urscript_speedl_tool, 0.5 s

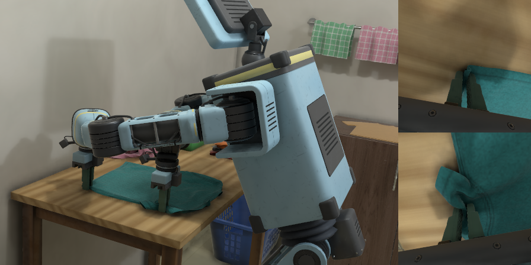R -55 644 1505, 0 100 -1, 34 1 94, 11. L -312 647 1637, 0 100 0, 39 0 92, 9. Base. Camera 1461, 2 26 97, 100 -8 0

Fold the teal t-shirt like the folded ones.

speedl(in_tool([-0.001, 0.006, 0.000, 0.00, 0.01, 0.00]), a=5) # right
rq_move(234) # right
speedl(in_tool([-0.002, 0.004, -0.001, 0.00, 0.01, -0.01]), a=5) # left
rq_move(235) # left
set_base([0.000, 0.000, 0.000])
